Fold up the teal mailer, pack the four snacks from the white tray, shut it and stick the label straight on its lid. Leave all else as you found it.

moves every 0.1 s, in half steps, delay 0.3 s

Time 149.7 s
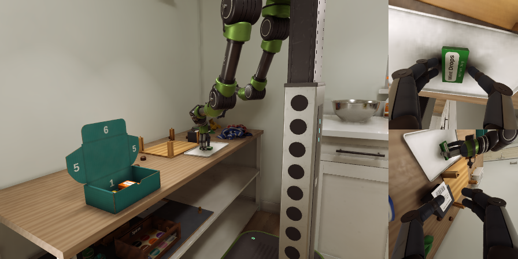C511 R540551680439554442459416465032t500475646i512524647m488524646e594510624 L517594618510599496541500591053t500535645i512465646m488466647e532514526

Lt500500501m500502500
Lt500497499i500503499m500502499
Lt500493498i500506499m500503499
L501498498t500491498i500507499m500505499
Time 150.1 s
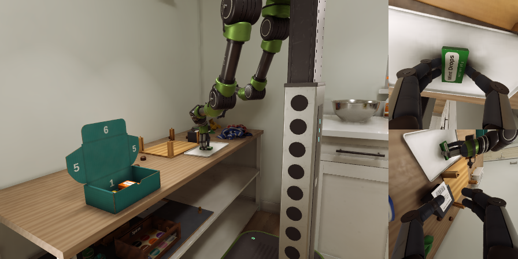C511 R540551680439554442459416465032t500475646i512524647m488524646e594510624 L516594618510599496541500591043t500531646i512471646m488471647e532514526

L501488498
L501470498i500508499m500506499
L501432498t500492499m500507499
L502400496t500492498
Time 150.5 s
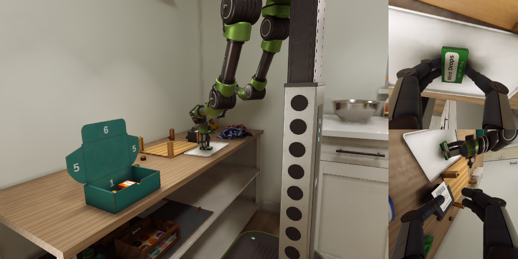C511 R540551680439554442459416465032t500475646i512524647m488524646e594510624 L517594618510599496541500591040t500528645i512472646m488471646e533514526

L500412496m500506499
hold
hold
L501494498
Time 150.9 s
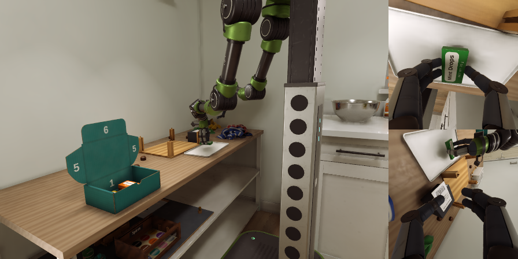C511 R540551680439554442459416465032t500475646i512524647m488524646e594510624 L517581618510599496541500591039t500528645i512472647m488472647e534515523

hold
hold
R467500475489518495500t500503500i500498500m500499500 L488490486500520506500
R433504453475536492500t500506498i500496499m500496499 L476482475500542515500
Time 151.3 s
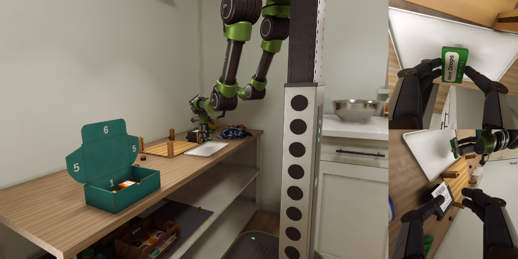C511 R540551680439554442459416465032t500475646i512524647m488524646e594510624 L517579618510599496540500591039t500528645i512472647m488472647e534515523

R404508434466552488500t500501500i500499500m500499500 L465474466500560522500
R396510428462556486500i500501500 L462474462501568524500
R394508427462558486500 L462472462499568523500
R395508430460558486500 L462474460499568523500
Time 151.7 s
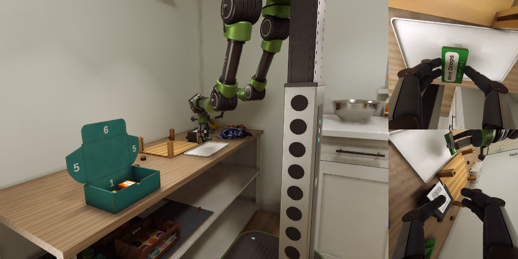C511 R529552674430550448450415485027t500478645i512521646m488522646e592512621 L512576615500600495560504580039t500528645i512472647m488472647e533515523

R399504430460558486500 L464472461499568523500
R403498431460558486500 L464472461499570523500
R412488431460556486500 L462472460499570523500
R417480433460556486500 L462472460499568523500
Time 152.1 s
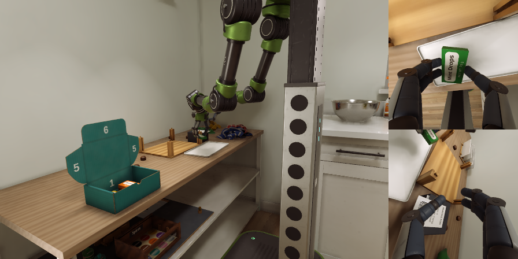C511 R513553664421546461444419517029t500476645i512523646m488523646e590515613 L507572610487599497582513555039t500528645i512472647m488472647e533516521

R422474433459556483500 L461474460499568523500
R424474433459556483500 L462474460498568525500
R424472433459556483500 L462474460498568525500
R429474436461552484500 L463474463499564523500
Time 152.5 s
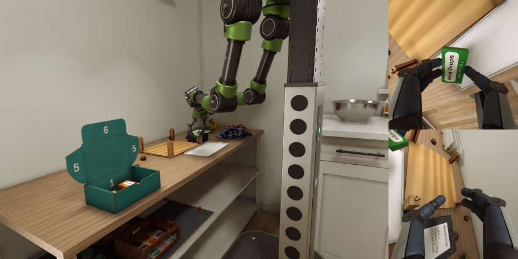C511 R499551654414546477449431551029t500476645i512523646m488523646e589517606 L500568604474596505595525520039t500528645i512472647m488472647e533517519

R448480454472538488500 L473482471499546517500
L485490483499526508500
R491496490
R499498497497502501500
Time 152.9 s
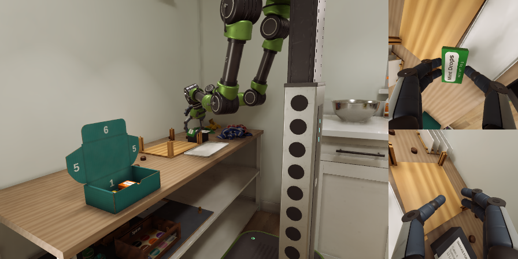C511 R487547644414551492462449577029t500476645i512523646m488523646e588518601 L493564598465592516592537486039t500528645i512472647m488472647e534518514

R503498499
hold
R503498499500500500500
B500502500
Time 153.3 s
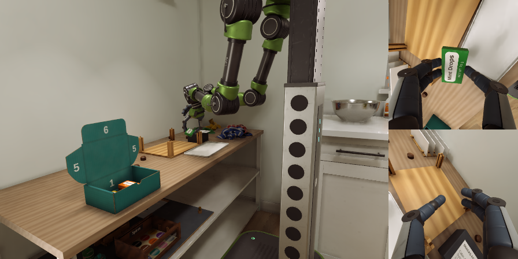C511 R485547644415551493465452580029t500476645i512523646m488523646e588518601 L493564598465592517591538482039t500528645i512472647m488472647e534518514

R501498498 B498507500
B495514500
B492522500
B490530501
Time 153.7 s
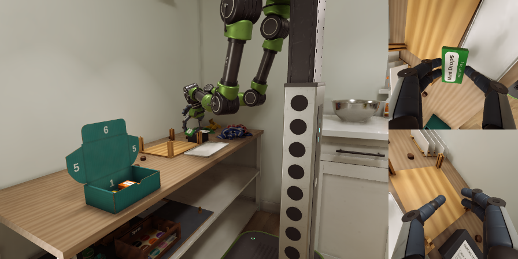C511 R485547643415551493465452580029t500476645i512523646m488523646e587518600 L492564597465592517591538482039t500528645i512472647m488472647e533518513

R499496491 B488537501
B485544501
B483549500
B482555500
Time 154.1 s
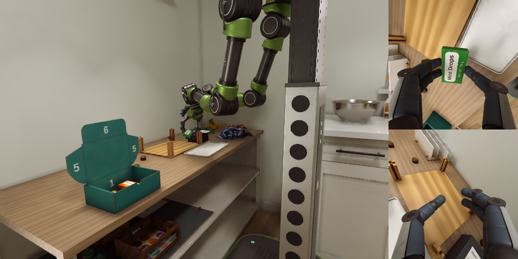C511 R481546628415552493464452580029t500476645i512523646m488523646e584518588 L488564582465592517591538482039t500528645i512472647m488472647e530519501

B481559501
B479563501
B477566501
B477569501
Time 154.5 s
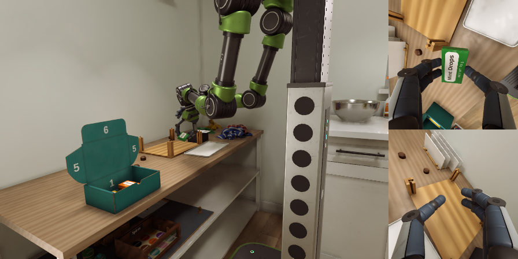C511 R475547608415551493464452580029t500476645i512523646m488523646e577518565 L483564562465592517591538482039t500528645i512472647m488472647e524518479

B477570501
B476570501
B476570501
B477569501
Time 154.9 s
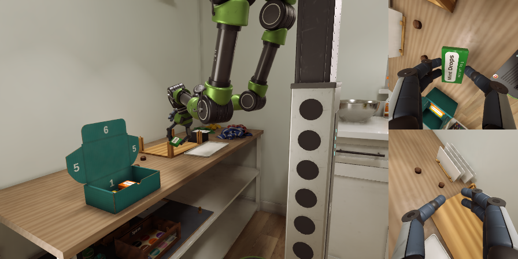C511 R467546578415552493464452580029t500476645i512523646m488523646e569518536 L474564533465592517591538482039t500528645i512472647m488472647e516518450

B478566501
B479563501
B480560501
B481556501
